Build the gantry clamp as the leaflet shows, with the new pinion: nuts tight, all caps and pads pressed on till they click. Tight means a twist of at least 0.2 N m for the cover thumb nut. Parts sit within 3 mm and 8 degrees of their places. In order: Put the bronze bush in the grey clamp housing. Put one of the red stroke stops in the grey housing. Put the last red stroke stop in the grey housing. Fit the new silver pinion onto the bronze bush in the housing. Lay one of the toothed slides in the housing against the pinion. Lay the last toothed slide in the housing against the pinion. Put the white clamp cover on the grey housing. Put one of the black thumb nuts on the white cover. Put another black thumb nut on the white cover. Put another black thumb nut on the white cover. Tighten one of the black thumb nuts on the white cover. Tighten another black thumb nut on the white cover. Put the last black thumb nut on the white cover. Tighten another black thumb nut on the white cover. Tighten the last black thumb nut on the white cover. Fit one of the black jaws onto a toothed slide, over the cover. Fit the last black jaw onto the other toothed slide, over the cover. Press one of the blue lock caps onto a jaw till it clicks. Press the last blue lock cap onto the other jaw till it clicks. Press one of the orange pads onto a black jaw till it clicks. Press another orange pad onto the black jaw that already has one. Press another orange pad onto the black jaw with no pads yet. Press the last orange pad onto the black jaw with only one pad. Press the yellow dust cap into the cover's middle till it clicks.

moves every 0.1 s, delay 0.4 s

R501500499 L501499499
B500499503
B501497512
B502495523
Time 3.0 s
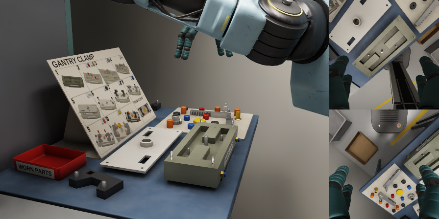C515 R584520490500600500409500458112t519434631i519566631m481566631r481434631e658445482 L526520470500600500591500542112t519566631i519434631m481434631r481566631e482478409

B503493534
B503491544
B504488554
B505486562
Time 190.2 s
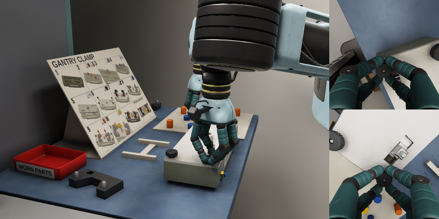C515 R529572499500600500410500457001t519493631i519510631m481509631r481490631e586512550 L526572422500600500420500560000t518508631i519492631m481491631r481509631e520501348

Rt500521488i500469480m500471480r500528481 Lt500480488i500529480m500529481r500473482
Rt499520488i500469479m500470478r500529479 Lt500481489
R501499500500510500500t499519489i500469478m500469478r500530479 L502499500500508500500
R501499500500522500500 L502499500500518500500
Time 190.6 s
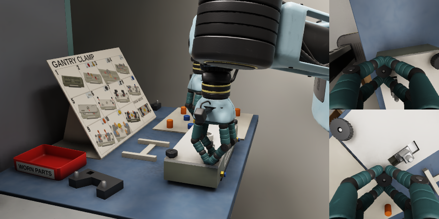C515 R529572499500600500417500444000t519492631i519508631m481506631r481493631e586512550 L526572423500600500414500550000t519505630i519495631m481494630r481504630e520501348

R501500500500541500500t499517490i500469478m500471478r500528480e500497500 L502499500500534500500t500480488i500531479m500530480r500472481
R501500500500557500500t499518489i500469476m500470476r500529478 L501499500500547500500
R501500500500568500500t499520487i500465472m500466472r500532475 L501499500500556500500
R501500500500573500500i500465470m500465470r500533473 L501499500500560500500t499478486i500534475m500531477r500471478e499501501
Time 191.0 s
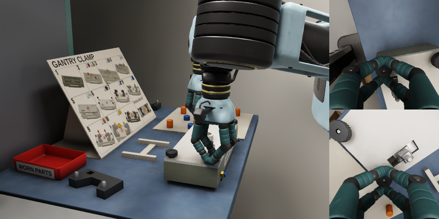C515 R529572499500600500414500450000t519498628i519504630m481503629r481496629e586512550 L526572422500600500416500555000t519505630i519495631m481494630r481504630e520501348

R501500500500574500500 L501499500500561500500t499477485i500534472m500534473r500468474
R501500500500575500500 L501499500500561500500t499476484i500537469m500535470r500467472
R501500500500574500500r500532474 L501499500500561500500i500537469
R501500500500574500500 L501499500500561500500e500500500
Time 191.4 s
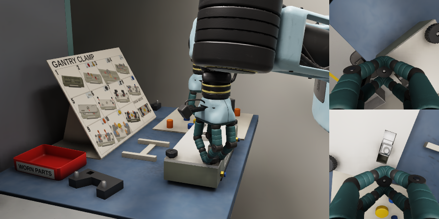C515 R529572499500600500401500514000t519498628i519504630m481503630r481497629e586512550 L527572422500600500457500590000t519503629i519496630m481496630r481502629e520502348

R501500500500574500500 L501499500500561500500r500468473
R501500501500575500500e498497498 L501499500500561500500t499478485m500536470
R501500501500575500500 L501499500500561500500
R501500501500575500500i500463469 L501499500500561500500i500538468e500501499
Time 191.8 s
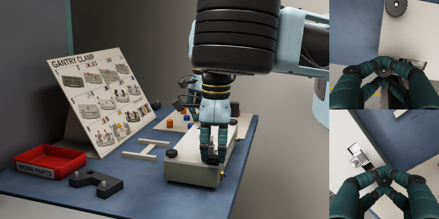C515 R529572499500600500440500580000t519499627i519504630m481504630r481497629e586512550 L527572422500600500520500598000t519503629i519495631m481496630r481501628e520502348

R501500501500574500500 L501499500500561500500m500537469
R501500501500574500500 L500499500500561500500
R501500501500574500500 L500499500500561500500i500539467e500500500
R501500501500575500500 L500499500500561500500
